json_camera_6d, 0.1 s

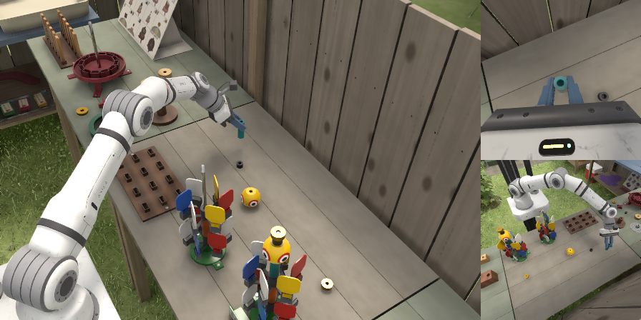R 2 -118 1586, 63 47 62, 20 67 -71, 21. Base. Camera 1939, 1 -73 -68
{"arm": {"position": [0.002, -0.118, 1.586], "rotation": [0.755, -0.568, -0.329, 0.198, 0.674, -0.712], "gripper": 0.021}, "base": [0.000, 0.000, 0.000]}

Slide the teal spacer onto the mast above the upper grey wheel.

{"arm": {"position": [-0.004, -0.127, 1.533], "rotation": [0.764, -0.527, -0.372, 0.119, 0.682, -0.722], "gripper": 0.000}, "base": [0.000, 0.000, 0.000]}
